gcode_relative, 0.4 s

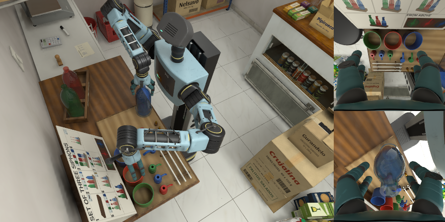R 239 -12 215, 0 0 -100, -86 50 0, 83, tips 18 -50 131, 19 49 131, -19 49 131, -19 -49 131. L 465 348 289, 0 0 -100, 0 -100 0, 112, tips 19 66 131, 19 -66 131, -19 -66 131, -19 66 131. Base. Camera 544 660 1165, -31 -44 -84, -87 49 7

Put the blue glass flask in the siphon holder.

T1 G91 G1 X0.2 Y-0.1 Z-13.5 A0.0 B0.0 C0.0 S71.3
T1 M100 (thumb) 0.0 6.9 0.1
T1 M100 (index) 0.0 -5.2 0.1
T1 M100 (middle) 0.0 -5.8 0.0
T1 M100 (ring) 0.0 5.8 0.0
